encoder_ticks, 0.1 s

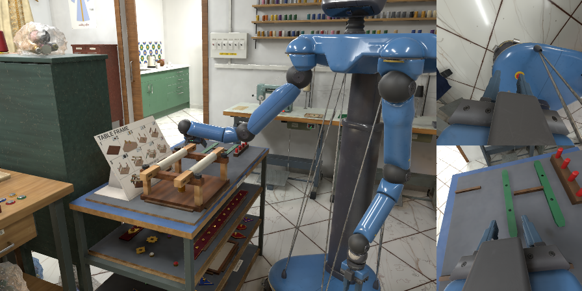R joints 53 34 63 -51 -100 88, 263 -745 859, -66 -38 -64, -50 87 0, 53. L joints -2 -23 69 0 -46 2, 175 213 457, 0 0 -100, 0 -100 0, 38. Torso joints 612. Base. Camera 1281 782 1436, -57 -76 -30, -80 60 0
2656,2438,2767,1473,911,3053,53,2030,1786,2833,2049,1526,2066,38,612,0,0,2048

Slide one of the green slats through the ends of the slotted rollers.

2656,2438,2766,1473,911,3053,53,2029,1786,2833,2049,1526,2067,38,612,0,0,2048
